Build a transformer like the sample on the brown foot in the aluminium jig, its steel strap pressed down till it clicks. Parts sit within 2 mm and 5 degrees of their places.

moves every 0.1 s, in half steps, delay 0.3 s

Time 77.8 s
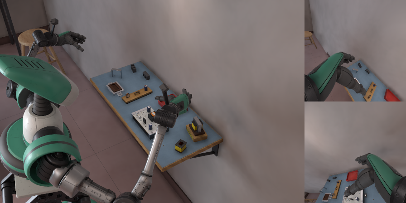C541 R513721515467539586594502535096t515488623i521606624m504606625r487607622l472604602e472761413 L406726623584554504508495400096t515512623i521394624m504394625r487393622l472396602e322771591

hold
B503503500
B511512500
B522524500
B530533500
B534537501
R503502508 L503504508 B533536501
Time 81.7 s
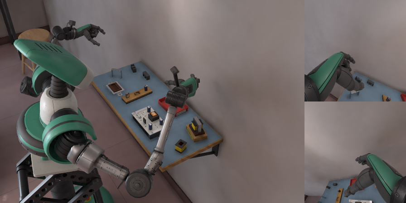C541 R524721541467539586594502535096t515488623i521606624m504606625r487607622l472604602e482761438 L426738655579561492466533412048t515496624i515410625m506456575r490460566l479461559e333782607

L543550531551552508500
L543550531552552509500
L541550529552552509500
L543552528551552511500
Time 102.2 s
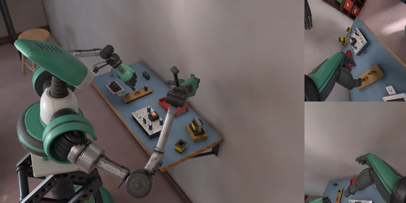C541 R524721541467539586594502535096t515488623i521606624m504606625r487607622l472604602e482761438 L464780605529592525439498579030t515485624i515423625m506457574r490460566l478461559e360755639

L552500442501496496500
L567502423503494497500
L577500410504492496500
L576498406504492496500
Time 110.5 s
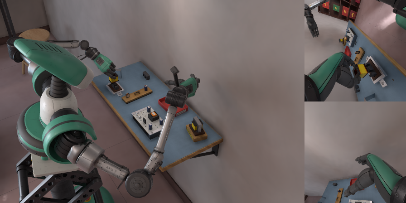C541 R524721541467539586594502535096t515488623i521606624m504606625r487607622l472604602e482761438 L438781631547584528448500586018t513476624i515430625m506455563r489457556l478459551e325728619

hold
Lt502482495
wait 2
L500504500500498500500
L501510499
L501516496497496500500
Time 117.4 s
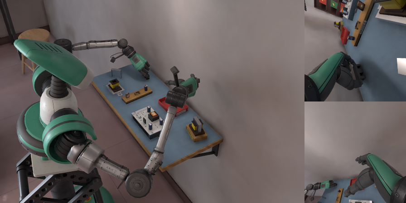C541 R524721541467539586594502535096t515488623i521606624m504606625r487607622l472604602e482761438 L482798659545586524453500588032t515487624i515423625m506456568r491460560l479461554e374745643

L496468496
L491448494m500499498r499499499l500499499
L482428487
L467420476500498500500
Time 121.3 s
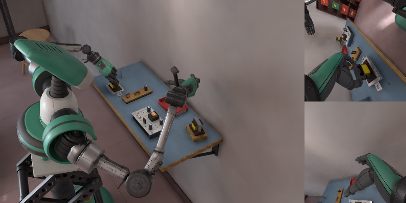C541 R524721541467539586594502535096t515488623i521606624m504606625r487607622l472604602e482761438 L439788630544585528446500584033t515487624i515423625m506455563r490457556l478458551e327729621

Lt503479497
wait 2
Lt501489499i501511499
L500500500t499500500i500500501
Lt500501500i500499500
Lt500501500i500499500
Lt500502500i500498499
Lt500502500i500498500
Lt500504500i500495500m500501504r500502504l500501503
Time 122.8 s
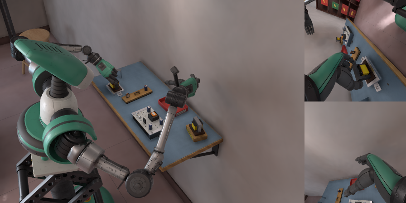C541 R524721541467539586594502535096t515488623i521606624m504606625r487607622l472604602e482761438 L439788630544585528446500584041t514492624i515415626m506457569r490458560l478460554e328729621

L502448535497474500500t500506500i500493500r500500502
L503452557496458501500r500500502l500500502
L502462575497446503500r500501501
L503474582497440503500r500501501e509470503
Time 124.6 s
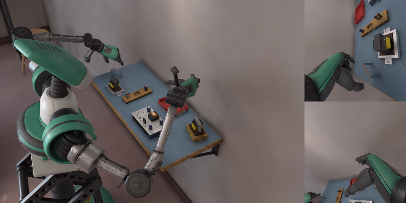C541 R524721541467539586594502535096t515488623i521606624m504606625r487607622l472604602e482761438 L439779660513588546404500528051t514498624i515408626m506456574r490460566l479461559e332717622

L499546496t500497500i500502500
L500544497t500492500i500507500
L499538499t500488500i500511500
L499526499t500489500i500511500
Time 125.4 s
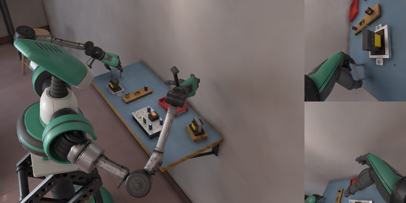C541 R524721541467539586594502535096t515488623i521606624m504606625r487607622l472604602e482761438 L439791659512588546404500527037t514488624i514417626m506456574r490460566l479461559e335717625

Lm500500497r500500497l501500497
L500498500t501478497i502521497m500500497r500500497l500500498
Lm500500497r500500497l500500498
Lm500500497r500500497l500500498
Li501521497m500500497r500500497l501499498
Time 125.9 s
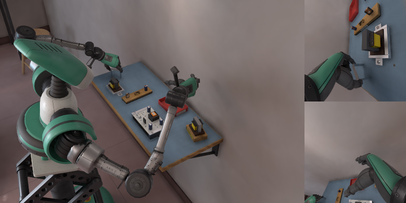C541 R524721541467539586594502535096t515488623i521606624m504606625r487607622l472604602e482761438 L439792659512588546404499527034t515487624i515419625m506456570r490460563l479461557e335717625

L500498500
L500494500m500500497r500499498l500499498
L500486500
L500470497500502500500
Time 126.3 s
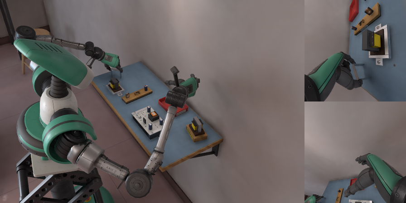C541 R524721541467539586594502535096t515488623i521606624m504606625r487607622l472604602e482761438 L439791659512588546404499527034t515487624i515419625m506456567r490460559l479460554e335717625

L500452492500506500500m500499498r499499499l500499498
L498432482500514500500
L497420472500522500500
L497418458497532500500r500499499
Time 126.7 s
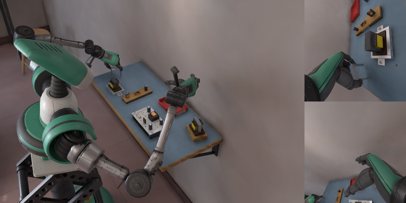C541 R524721541467539586594502535096t515488623i521606624m504606625r487607622l472604602e482761438 L439786658513588546404499528034t515487625i515419625m506456564r490459557l479459552e334716623

L497428446497540500500
L498448439499548501500
L498470434500552500500
L499488432499554501500
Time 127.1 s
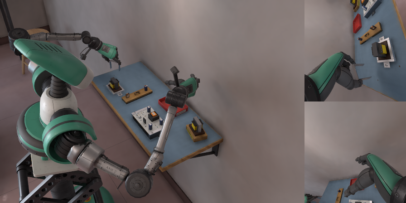C541 R524720541467539586594502535096t515488623i521606624m504606625r487607622l472604602e482761438 L439770650523588542412500548035t515487625i515419625m506455563r490458556l478458551e328719619

L498502434499552501500
L498512448499544501500
L498520462497532500500
L498520479499516501500
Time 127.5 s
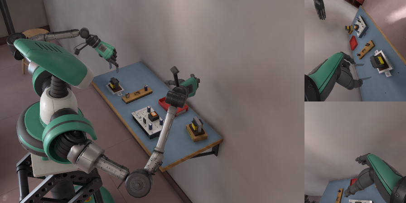C541 R524721541467539586594502535096t515488623i521606624m504606625r487607622l472604602e482761438 L439766636536588531435499576035t515487625i515419625m506455563r490458556l478458551e327725621

L500514492500506500500
L500508497500502500500
hold
hold
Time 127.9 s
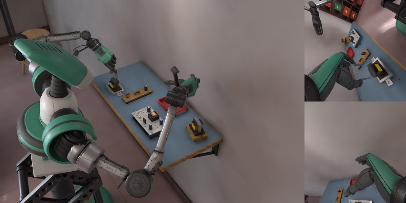C541 R524721541467539586594502535096t515488623i521606624m504606625r487607622l472604602e482761438 L439770631540588525447500585035t515487625i515419625m506455563r490458556l478458551e328727622

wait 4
L500504500
L499512501
L499518501499500501500
L497522500
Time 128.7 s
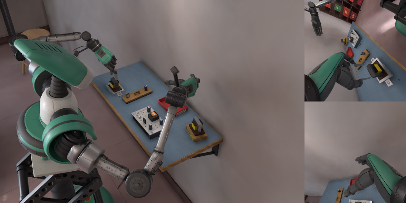C541 R524721541467539586594502535096t515488623i521606624m504606625r487607622l472604602e482761438 L439770630541588525448500585035t515487625i515419625m506455563r490458556l478458551e328727622

L499526499
L499528499
L500534500
L500540500
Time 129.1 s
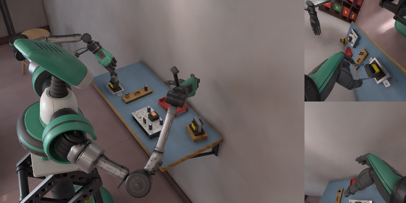C541 R524721541467539586594502535096t515488623i521606624m504606625r487607622l472604602e482761438 L438775631540588524448500585035t515487625i515419625m506455563r490458556l478458551e328727622

L500542500
L499540499
L499532499
L499524499501500501500t500479497r500499499
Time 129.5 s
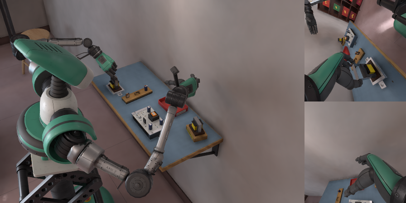C541 R524721541467539586594502535096t515488623i521606624m504606625r487607622l472604602e482761438 L439783631540588524447501585035t515487625i515419625m506455563r490458556l478458551e329727622

L499514501
L500508500
L500504500
hold
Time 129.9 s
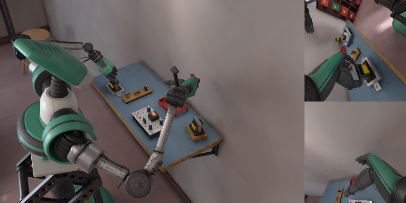C541 R524721541467539586594502535096t515488623i521606624m504606625r487607622l472604602e482761438 L438788630540589524448500585035t514487624i515419625m506455563r490457556l478458551e330727623

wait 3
L499502501t503467492i504534492m500500501r500500501l500500501
L499504501t506453483i507547483
L500508500t506452482i507548482
L500512500t506451482i508549481
L500520500i509550481m500500499r500500499
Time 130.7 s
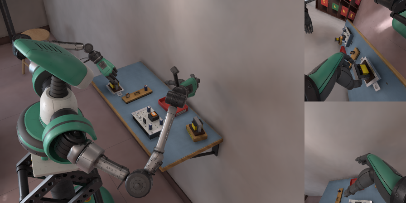C541 R524721541467539586594502535096t515488623i521606624m504606625r487607622l472604602e482761438 L438788630540588525448500585034t513486624i514419625m506455563r490457556l478458551e330727623

L500526500t507453482i509551481
L501528499
L503528500i509551483l500500499
L503522500
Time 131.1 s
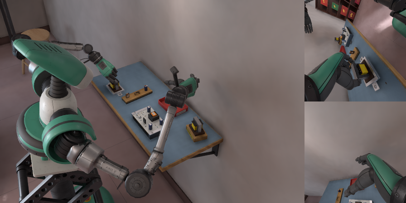C541 R523720540467539586594502535096t515488623i521606624m504606625r487607622l472604602e482761438 L438789631540588526447500585032t511483624i513416624m506455563r490457556l478458551e330727623

L503516500
L503508500
L504502499
L504502499
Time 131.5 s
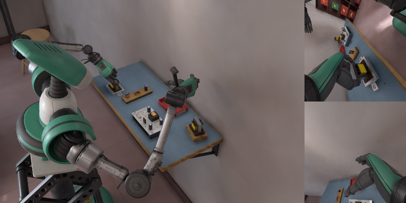C541 R523720540467539586594502535096t515488623i521606624m504606625r487607622l472604602e482761438 L438790631541588525447500585032t510483624i513416624m506455563r490457556l478458551e330727623

hold
hold
hold
L501500499
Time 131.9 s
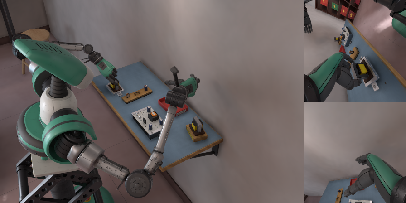C541 R523720541467539586594502535096t515488623i521606624m504606625r487607622l472604602e482761438 L438790631540588525447500585032t512483624i513417624m506455563r490457556l478458550e330727623

L501498499
L501494499
L501490499t506454482
L503490497
L500490497
hold
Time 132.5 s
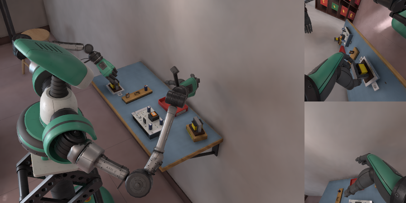C541 R524721541467539586594502535096t515488623i521606624m504606625r487607622l472604602e482761438 L438790631540588525448500585032t513483624i514416624m506455563r490457556l478458550e330727623

L500494497
hold
hold
hold
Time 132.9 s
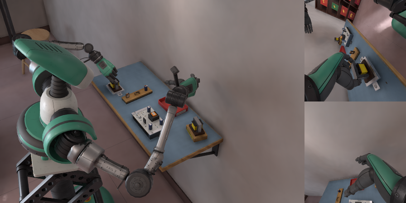C541 R524720541467539586594502535096t515488623i521606624m504606625r487607622l472604602e482761438 L438789631539589525448499585032t513483624i514416624m506455563r490457556l478458550e330727623

L500498497t504460486i506545487
L499500499t503466490i505540491
L499504499t503470492i502536492
L499506499t502473494i500533494
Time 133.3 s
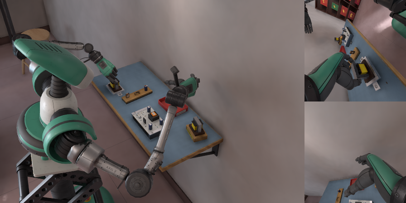C541 R524720541467539586594502535096t515488623i521606624m504606625r487607622l472604602e482761438 L438788631539588525448499585032t513483624i514416624m506455563r490457556l478458550e330727623

L499504499t502474495i502530495
L499504499t501480496i501521497
Lt500492499i500506500
L499500501t501499500i501498500
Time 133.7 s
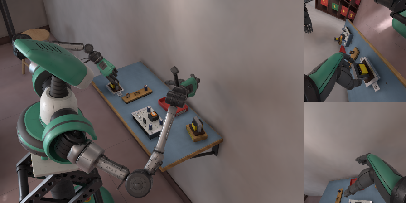C541 R524721541467539586594502535096t515488623i521606624m504606625r487607622l472604602e482761438 L439789631540588525447500585034t513485624i516418625m506455563r490457556l478458550e330727623

Lt501500500i501498500
Lt501500500i501498500
Lt500501500i500498500
Lt500506499i500495500m500500502r500501502l500501501
